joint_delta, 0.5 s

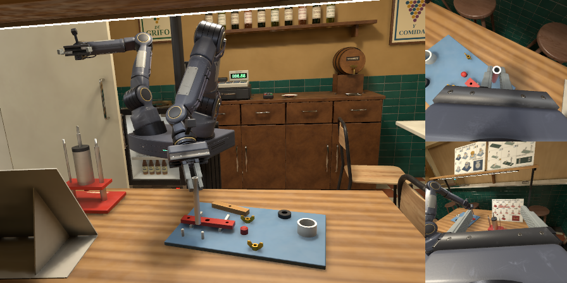R joints -2 -32 -43 103 50 87 89, 272 -354 559, 70 71 -7, 71 -71 -3, 110. L joints 21 34 -3 101 71 -32 117, 543 496 167, 46 55 -70, 77 -64 0, 15. Torso joints 572. Base. Camera 1171 990 491, -80 -55 -25, -55 83 -5

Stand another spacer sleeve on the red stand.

L379464549560593388476485 B500500500
